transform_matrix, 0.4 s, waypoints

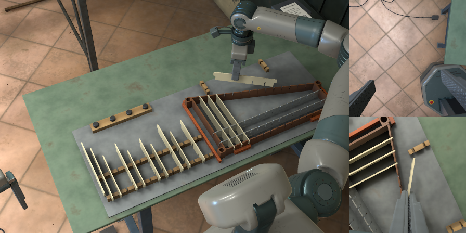R 581 -497 109, 0 0 -100, 68 -74 1, 2. L 505 364 238, 0 0 -100, 0 -100 0, 128. Base. Camera -139 324 1257, 49 -38 -79, -61 -79 0
right matrix: 0.736 0.677 0.003 0.581 0.677 -0.736 -0.004 -0.497 0.000 0.005 -1.000 0.109; gripper: 0.002
left matrix: 1.000 0.001 -0.003 0.505 0.001 -1.000 -0.001 0.364 -0.003 0.001 -1.000 0.238; gripper: 0.128
base: 0.000 0.000 0.000

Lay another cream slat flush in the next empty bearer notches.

right matrix: 0.983 0.185 -0.004 0.544 0.185 -0.983 0.001 -0.467 -0.004 -0.001 -1.000 0.107; gripper: 0.000
